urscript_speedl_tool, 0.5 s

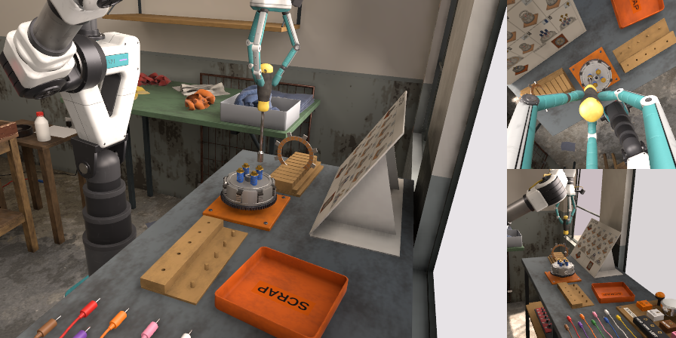R 32 167 878, -2 100 -1, -99 -2 -12, 26, tips 0 -20 199, 15 10 197, -17 11 199. Base. Camera 482, 2 40 92, 100 -4 0

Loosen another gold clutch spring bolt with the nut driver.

speedl(in_tool([0.011, 0.006, -0.001, -0.03, -0.05, 2.06]), a=5)
rq_move(239)
set_thumb([0.000, 0.000, 0.000])
set_index([0.000, 0.000, 0.000])
set_middle([0.000, 0.000, 0.000])
set_base([0.000, 0.000, 0.000])
